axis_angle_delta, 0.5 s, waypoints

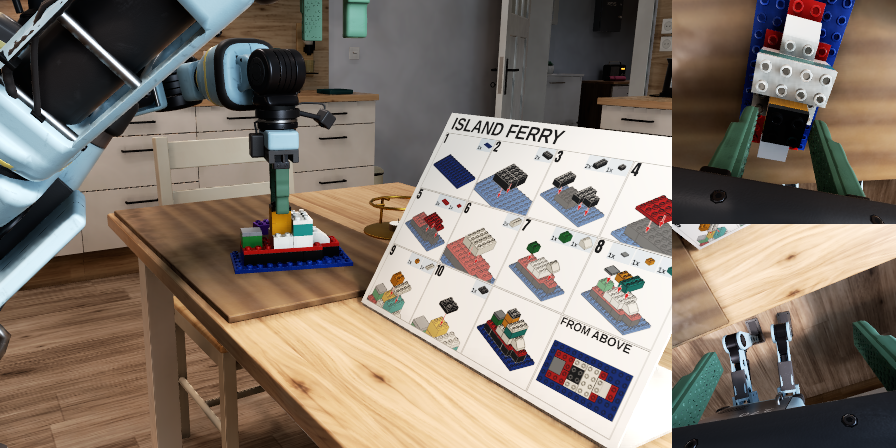R 420 -199 370, 0 0 -100, 0 -100 0, 110. L 470 180 112, 1 -1 -100, -12 -99 0, 44. Base. Camera 190 -823 341, 34 91 -25, 94 -35 0

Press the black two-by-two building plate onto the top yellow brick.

right position: 0.0 0.0 0.0
left position: -0.9 0.2 2.2; rotation: 0.09 0.97 0.20 0.1; gripper: 8.4
base: 0.0 0.0 0.0
